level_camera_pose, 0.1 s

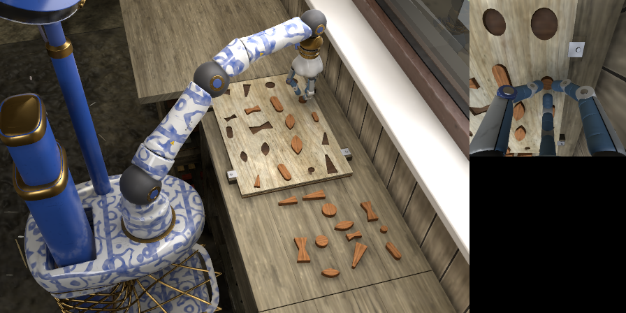R 211 1090 1233, 0 100 0, 96 0 -26, 17, tips 0 -17 146, 14 8 147, -14 8 147. Base. Camera 1943, 0 75 66, 100 0 0
R553773558500600500596500474017t500500500i500500500m500500500 B500500500

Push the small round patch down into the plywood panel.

R553773558500600500596500474008t500503500i496498500m504498500
